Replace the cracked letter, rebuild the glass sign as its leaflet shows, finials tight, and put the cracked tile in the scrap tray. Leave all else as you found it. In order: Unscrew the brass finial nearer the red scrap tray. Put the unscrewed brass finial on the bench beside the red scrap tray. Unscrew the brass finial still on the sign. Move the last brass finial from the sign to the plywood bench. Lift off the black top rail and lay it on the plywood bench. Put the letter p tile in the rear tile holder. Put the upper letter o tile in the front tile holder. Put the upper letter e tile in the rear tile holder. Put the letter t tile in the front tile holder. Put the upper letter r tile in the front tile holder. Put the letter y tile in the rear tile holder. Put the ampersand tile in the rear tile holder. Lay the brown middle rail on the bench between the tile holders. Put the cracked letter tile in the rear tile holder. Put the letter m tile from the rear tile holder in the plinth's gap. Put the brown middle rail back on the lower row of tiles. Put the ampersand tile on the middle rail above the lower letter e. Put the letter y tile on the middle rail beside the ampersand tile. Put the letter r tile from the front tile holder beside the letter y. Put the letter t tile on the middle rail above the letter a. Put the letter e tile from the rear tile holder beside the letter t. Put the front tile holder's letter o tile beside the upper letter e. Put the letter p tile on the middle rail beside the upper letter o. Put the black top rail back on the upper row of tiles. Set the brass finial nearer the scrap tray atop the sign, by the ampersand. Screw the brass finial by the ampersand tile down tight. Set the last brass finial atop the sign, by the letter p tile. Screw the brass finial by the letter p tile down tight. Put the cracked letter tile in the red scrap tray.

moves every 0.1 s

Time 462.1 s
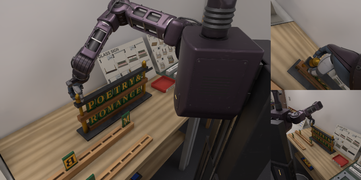C536 R437625413513599493415515551036t513515605i520564606m506564605r492534555l482533549e486544448

R499496501495441491500
R498496498498442490500
R498495495500444491500
R499496495501445491500
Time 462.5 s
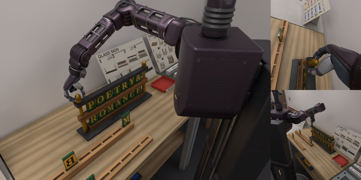C536 R436624413527596508407529475036t513515605i520564606m506564605r492534555l482533550e492547456

R500497497503444491500
R500497497505441492500
R502497496505441494500e489509488
R503498496504440497500e490509489
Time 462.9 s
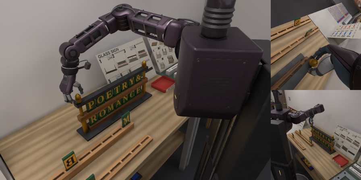C536 R436623413519592535457540419036t513515605i520564606m506564605r492534555l482533550e488551453

R504498497503440499500e493509492
R505499498501441500500e493506492
R505500500500440500500e494502492
R504500500500440500500e494502492
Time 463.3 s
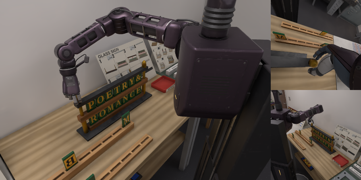C536 R437623413486591538532541414036t513515605i520564606m506564605r492534555l482533550e485553449

R503499500500441500500e495494491
R503499501500441501500e494489490
R503499502500441501500e495488491
R503499502500441500500e496487491
